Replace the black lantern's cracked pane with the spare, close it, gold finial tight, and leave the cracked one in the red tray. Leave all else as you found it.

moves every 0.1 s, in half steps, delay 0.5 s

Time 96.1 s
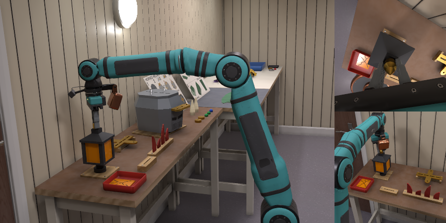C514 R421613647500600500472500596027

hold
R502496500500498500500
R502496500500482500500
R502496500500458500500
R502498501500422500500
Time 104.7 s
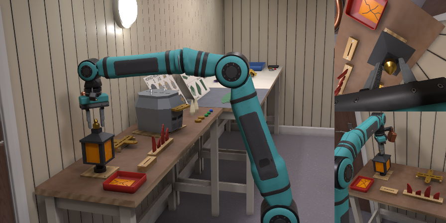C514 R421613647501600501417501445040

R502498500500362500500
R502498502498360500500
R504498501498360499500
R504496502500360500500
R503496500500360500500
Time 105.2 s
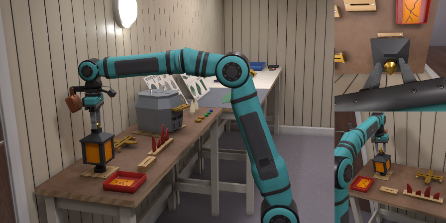C514 R421613647500600500496500400040

R503496500500360500500
R503496501500362500500
R502498501500362500500
R502498500500366500500
R502498500500384500500
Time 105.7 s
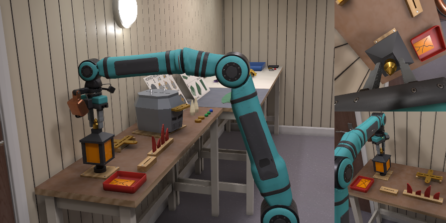C514 R421613647500600500584500446040

R502496501500410500460
R503496499500448500500
R503496500500476500500
hold
R503496500500502500500
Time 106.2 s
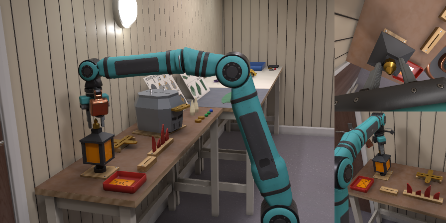C514 R421613647500600500589500545040

R503496500500524500500
R503496500500550500500
R503496500500586500500
R504496501500614500500
R504496500498632499500
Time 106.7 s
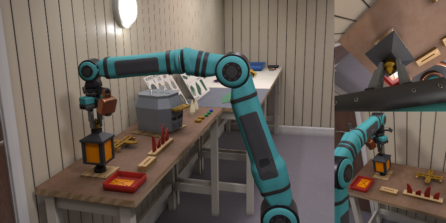C514 R421614647500600500571500571027

R504496501498638499500
R504496501500638500500
R504496500500638500500
R502496499500638500500
R503496501500640500500
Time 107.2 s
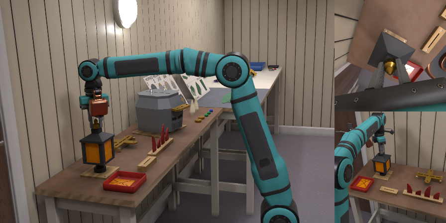C514 R421614647500600500599500515027

R503496500500640500500
R503496500500640500500
R502496501500640500500
R502496501500640500500
R502496500500640500500
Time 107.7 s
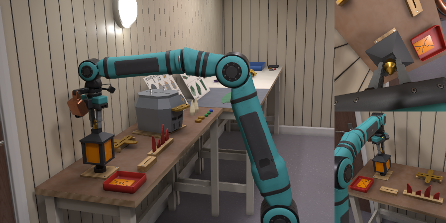C514 R421614647500600500571500429027

R502496502500638500500
R503496501500638500500
R503496501500638500500
R503496500500640500500
R504496501500640500500
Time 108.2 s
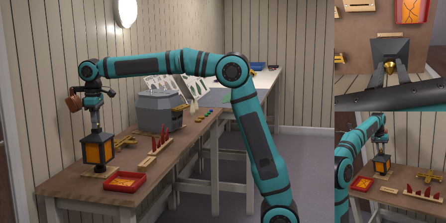C514 R421614647500600500474500403027

R504496501500640500500
R504496501500640500500
R504498502500640500500
R502498501500640500500
R503498501500636500500
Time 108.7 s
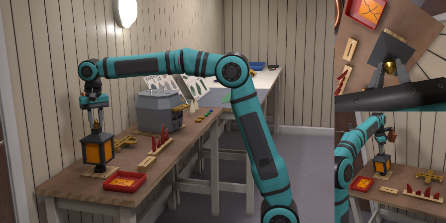C514 R421614647500600500404500474027

R503498500500618500500
R504498501500592500500
R503496502500556500500
hold
R504496501
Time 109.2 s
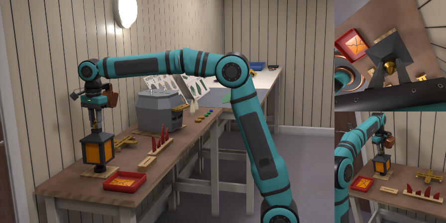C514 R421614647500600500429500570027

hold
hold
R504496501500500500513
hold
hold
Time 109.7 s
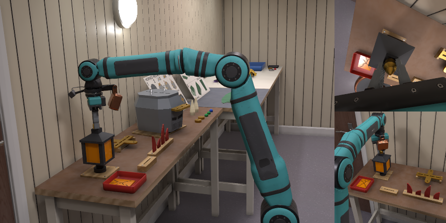C514 R421614647500600500474500597027

hold
R502498501500488500500
R502498501500468500500
R502498501500436500500
R503498499500402500500
R503496499500378500500
R503496499500366500500
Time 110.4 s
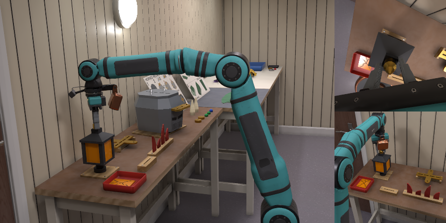C514 R421614647500600500475500597040

R504496501500362500500
R504498502501360502500
R503498501501360502500
R502498500500360502500
R502496500500360500500
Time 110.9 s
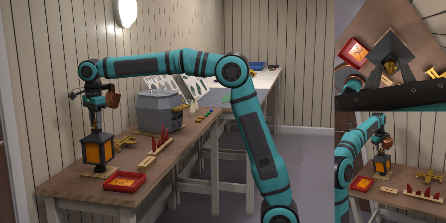C514 R421614647501600500431501572040

R504496501500360500500
R504496502500362500500
R504496501499362502500
R503498500498362501500
R503498501498360501500
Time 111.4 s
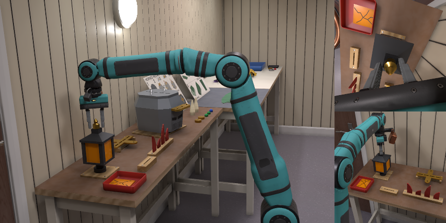C514 R421614647500600500403500477040

R502498501500360500500
R502496500500360500500
R502496500500362500500
R502496501500362500500
R502498501500360500500
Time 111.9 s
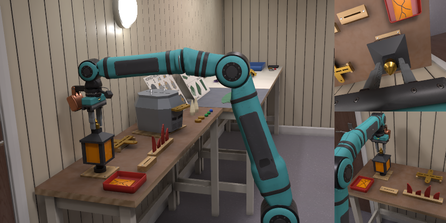C514 R421614647500600500471500404040

R503498500500360500500
R503496500499360498500
R503496501499362498500
R502496502500362500500
R504498500500370500500
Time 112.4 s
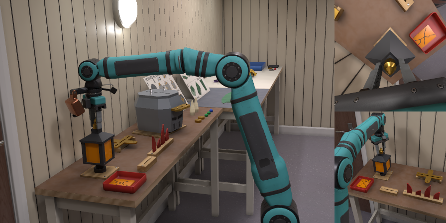C514 R421614647500600500575500434040

R504496501500392500500
R502496501500422500460
R502498501500456500500
R503498500
hold
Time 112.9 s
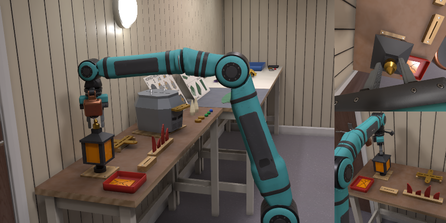C514 R421614647500600500595500532040

R503498500500510500500
R503498500500530500500
R503498500500560500500
R503498500500592500500
R504498501500618500500
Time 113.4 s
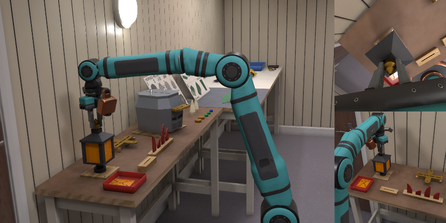C514 R421614647500600500571500571026

R504498500500632500500
R504498501500638500500
R504498500500638500500
R504498500500638500500
R503498501500638500500
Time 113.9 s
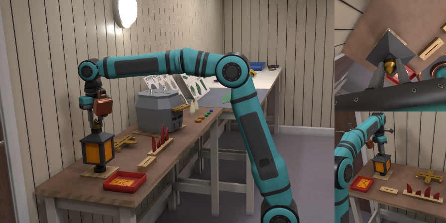C514 R421614647500600500588500547026

R503498501500638500500
R503498500500638500500
R503498500500638500500
R502498501500638500500
R502498500500638500500
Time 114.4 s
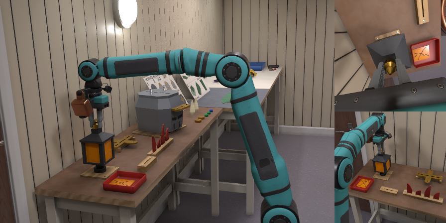C514 R421614647500600500587500450026

R502498500500638500500
R502498502500638500500
R503498501500638500500
R503498501500638500500
R503498500500638500500
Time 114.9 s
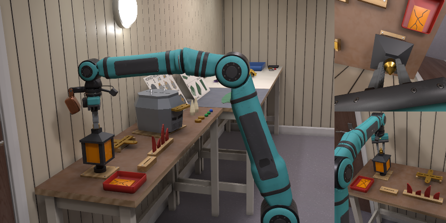C514 R421614647500600500502500400026

R503498502500638500500
R504498501500638500500
R504498501500638500500
R504498502500638500500
R502498501500638500500
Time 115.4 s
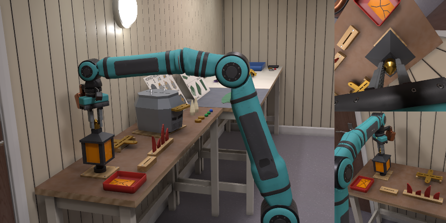C514 R421614647500600500415500447026

R503498501500630500500
R503498500500610500500
R504498501500582500500
R504498500500548500500
hold
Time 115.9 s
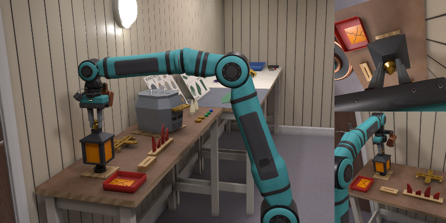C514 R421614647500600500411500546026

hold
hold
R504498501501506498534
hold
R502498501500504500500
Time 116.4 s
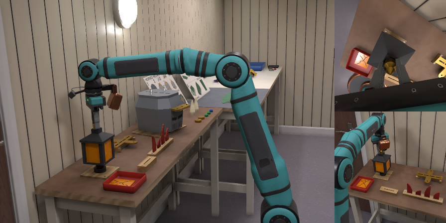C514 R421614647500600500465500594026

R502498501
hold
R504486501
R502470501
R504438499
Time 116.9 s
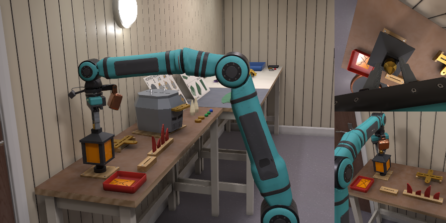C514 R421614647500600500468500595052

R505408497
R519388494
R538388487
R549408485
R547434486
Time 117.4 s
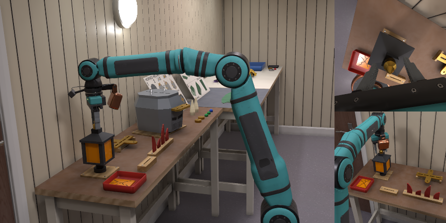C514 R421612647500600500469500595060

R530464491
hold
hold
hold
hold
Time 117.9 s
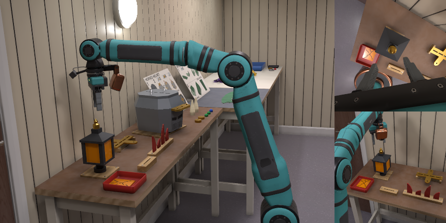C514 R426592645500600500469500595060

hold
hold
hold
hold
hold
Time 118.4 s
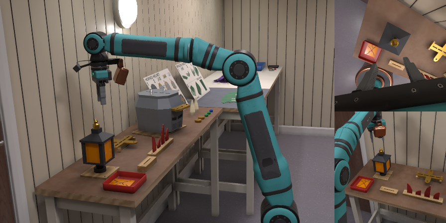C514 R429588644500600500469500595060

hold
hold
hold
hold
hold
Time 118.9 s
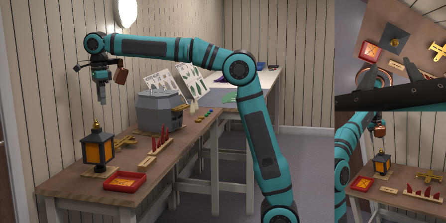C514 R429588644500600500469500595060

hold
hold
hold
hold
hold
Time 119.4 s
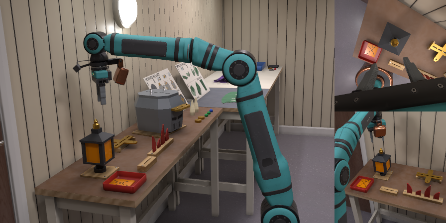C514 R429588644500600500469500595060

done
